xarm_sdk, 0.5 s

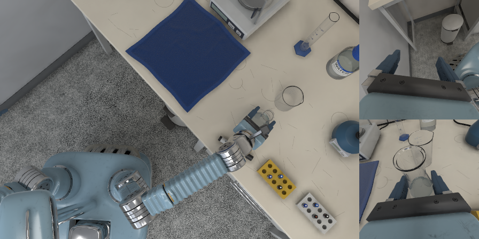R 330 -662 963, 64 -56 -53, -66 -75 0, 60. L 352 255 955, 60 -43 -67, -78 -48 -40, 94. Camera 132 -379 2045, 16 0 -99, 5 -100 1
right.set_servo_cartesian([329.8, -661.9, 963.2, 179.7, -58.1, -41.3])
right.set_gripper_position(542)
left.set_servo_cartesian([351.6, 255.2, 955.0, -149.3, -38.9, -79.1])
left.set_gripper_position(850)

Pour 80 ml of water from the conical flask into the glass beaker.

right.set_servo_cartesian([328.4, -661.3, 964.6, 179.8, -58.3, -41.4])
right.set_gripper_position(453)
left.set_servo_cartesian([351.5, 255.3, 955.0, -149.3, -38.9, -79.1])
